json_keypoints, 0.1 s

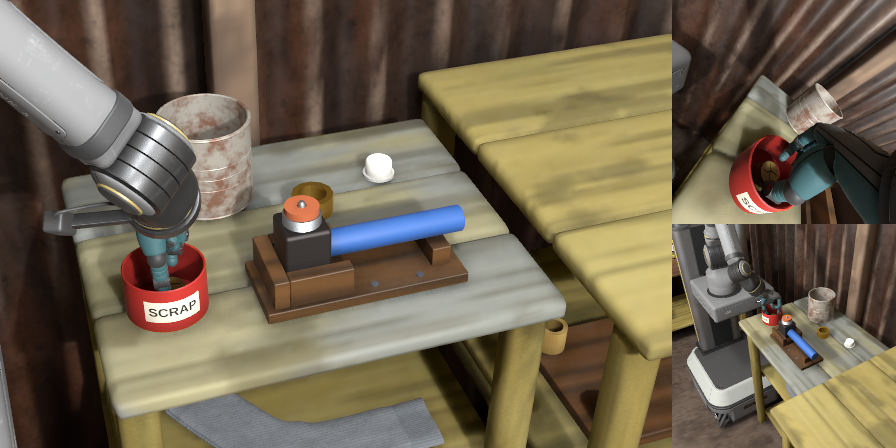R 340 77 42, 0 0 -100, 36 93 0, 20, tips 13 17 104, 12 62 106, 5 37 62. Base. Camera 214 -709 666, 29 76 -59, 94 -35 1
{"arm": {"points": [340.4, 77.2, 162.0, 333.1, 58.4, 42.0, 347.5, 95.5, 41.9], "thumb": [13.2, 16.9, 104.5], "index": [12.4, 61.9, 105.6], "middle": [5.4, 36.7, 62.1]}, "base": [0.0, 0.0, 0.000]}

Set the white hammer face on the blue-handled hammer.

{"arm": {"points": [353.9, 84.5, 192.7, 346.5, 65.5, 72.8, 361.3, 102.9, 72.7], "index": [12.3, 62.1, 105.6], "middle": [5.4, 37.0, 62.2]}, "base": [-0.1, 0.1, 0.000]}
